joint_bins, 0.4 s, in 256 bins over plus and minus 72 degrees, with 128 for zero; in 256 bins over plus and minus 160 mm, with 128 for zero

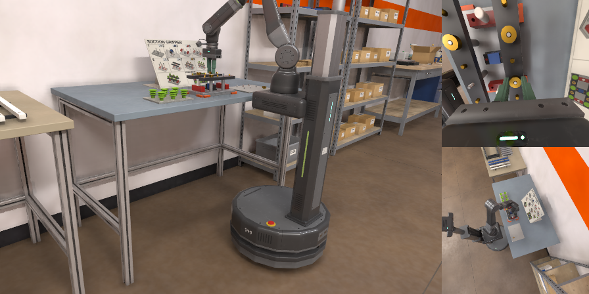R joints -30 31 101 0 48 123, 451 154 962, 0 0 -100, 100 -5 0, 25. Torso joints 491. Base. Camera -881 1415 1153, 66 -68 -33, -70 -71 5

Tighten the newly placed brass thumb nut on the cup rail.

128 128 128 128 128 146 0 128 128 128 128
